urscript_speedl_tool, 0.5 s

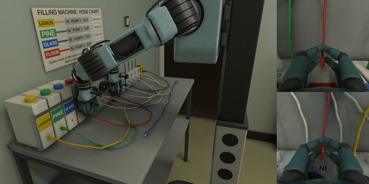R -151 445 1105, 5 100 -2, -36 0 -93, 0, tips 19 -1 130, 19 8 132, -19 12 130, -19 -11 130. L -257 445 861, 5 100 -2, -40 0 -92, 0, tips 18 4 131, 19 -6 131, -19 -12 130, -19 11 130. Base. Camera 501, -2 37 93, 100 5 0

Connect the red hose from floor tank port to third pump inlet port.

speedl(in_tool([-0.009, 0.001, 0.000, 0.01, -0.21, 0.00]), a=5) # right
rq_move(255) # right
set_thumb([0.000, 0.000, 0.000]) # right
set_index([0.000, 0.000, 0.000]) # right
set_middle([0.000, 0.000, 0.000]) # right
set_ring([0.000, 0.000, 0.000]) # right
speedl(in_tool([-0.010, -0.001, -0.002, 0.00, -0.05, 0.00]), a=5) # left
rq_move(255) # left
set_thumb([0.000, 0.000, 0.000]) # left
set_index([0.000, 0.000, 0.000]) # left
set_middle([0.000, 0.000, 0.000]) # left
set_ring([0.000, 0.000, 0.000]) # left
set_base([0.000, 0.000, 0.000])
